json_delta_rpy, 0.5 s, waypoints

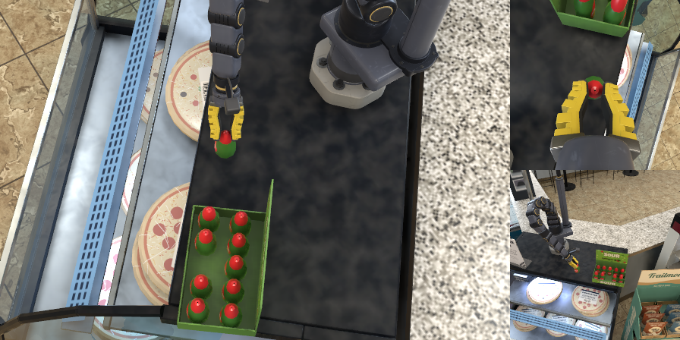R 324 27 1275, 28 46 -84, 84 -54 -1, 14. Camera 716 599 2579, -27 -33 -90, -84 54 6

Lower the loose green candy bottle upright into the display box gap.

{"arm": {"position": {"x": 107.4, "y": 122.5, "z": 67.4}, "rotation": {"roll": -0.3, "pitch": 0.4, "yaw": -16.2}, "grip": 0.09}}
